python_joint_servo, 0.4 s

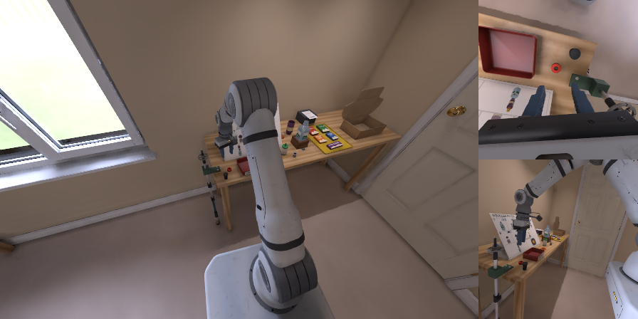R joints -5 38 93 0 49 -18, 641 47 143, 1 0 -100, -39 92 0, 44. Torso joints 466. Camera 2 131 749, 68 -16 -71, -23 -97 0
arm.servo_j([-0.081, 0.659, 1.622, 0.000, 0.848, -0.316])
arm.gripper.move(0.044)
torso.move(0.466)

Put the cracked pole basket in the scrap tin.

arm.servo_j([-0.196, 0.614, 1.488, 0.003, 1.034, -0.285])
